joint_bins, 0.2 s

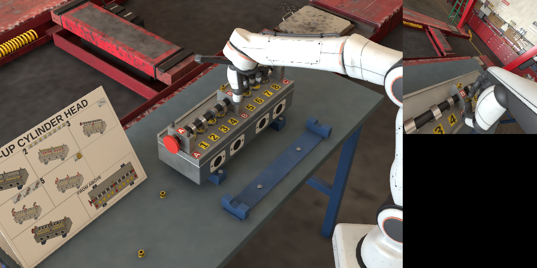R joints 35 6 104 -58 67 61, 453 -413 188, -1 -1 -100, -12 -99 1, 5, tips 26 46 155, 26 82 156, 9 63 98, -14 59 87, -31 57 79. Torso joints 416. Base. Camera 478 805 1178, 5 -73 -68, -100 -7 0

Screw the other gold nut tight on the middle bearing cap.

128 128 128 128 128 128 15 122 128 128 132 127 128 128 128 128 128 128 128 128 128 128 128 128 128 128
